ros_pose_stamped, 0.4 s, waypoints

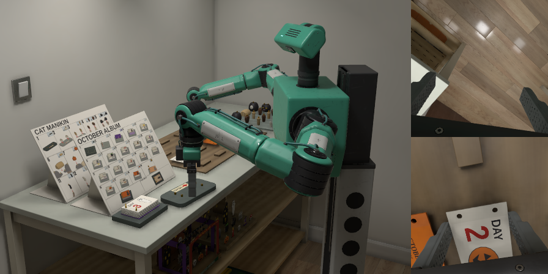R 450 -683 30, 1 0 -100, 85 -52 1, 73. L 457 405 252, 0 0 -100, 0 100 0, 110. Base. Camera 453 1839 876, -2 -95 -32, -100 2 0
right_pose: {position: {x: 0.4499, y: -0.6831, z: 0.0304}, orientation: {x: 0.873, y: 0.488, z: 0.006, w: 0.001}}
right_gripper: {position: 0.0733}
left_pose: {position: {x: 0.4573, y: 0.4053, z: 0.2522}, orientation: {x: 0.000, y: -1.000, z: 0.000, w: 0.001}}
left_gripper: {position: 0.1100}
base: {forward: 0.0000, left: 0.0000, turn_left: 0.000}

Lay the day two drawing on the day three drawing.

right_pose: {position: {x: 0.4504, y: -0.6742, z: 0.0651}, orientation: {x: 0.873, y: 0.488, z: 0.006, w: 0.001}}
right_gripper: {position: 0.0693}
base: {forward: 0.0001, left: 0.0000, turn_left: 0.000}
